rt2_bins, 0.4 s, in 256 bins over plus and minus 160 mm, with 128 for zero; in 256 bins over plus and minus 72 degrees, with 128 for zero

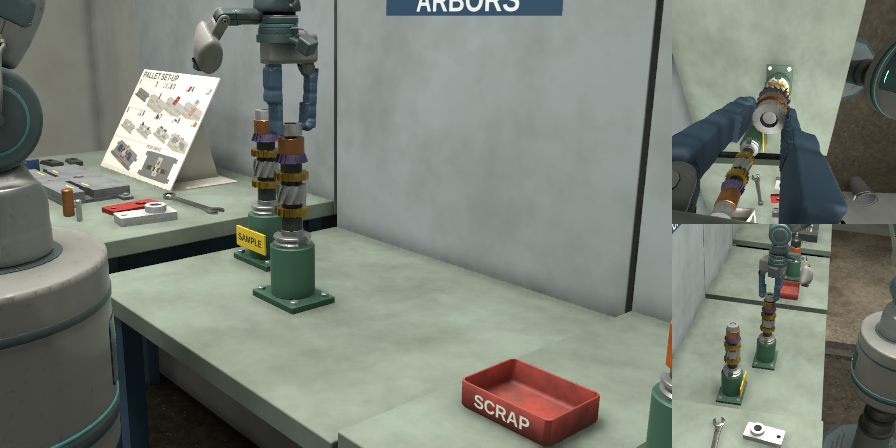R 490 142 298, 0 0 -100, -100 5 0, 35. Base. Camera -21 -1020 473, 45 85 -26, 88 -47 0

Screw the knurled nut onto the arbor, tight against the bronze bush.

0 134 137 128 128 128 46 255 128 128 128
